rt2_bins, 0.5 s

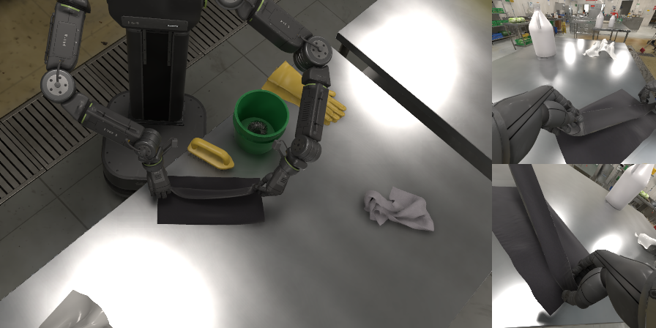R 509 53 32, -22 6 -97, 93 32 -19, 18, tips 13 22 104, 17 53 106, 3 53 105, -11 53 102, -24 54 92. L 541 328 132, -20 -59 -78, -98 14 15, 0, tips 11 -47 102, 18 -39 105, 3 -41 105, -10 -38 102, -24 -40 92. Camera 1313 61 1811, -45 13 -89, 1 99 13

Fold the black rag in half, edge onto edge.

0 129 129 129 127 125 122 251 128 133 128 128 121 127 128 122 128 128 122 128 128 122 128 128 128 128 128 128 128 255 128 128 128 128 128 128 128 128 128 128 128 128 128 128 128
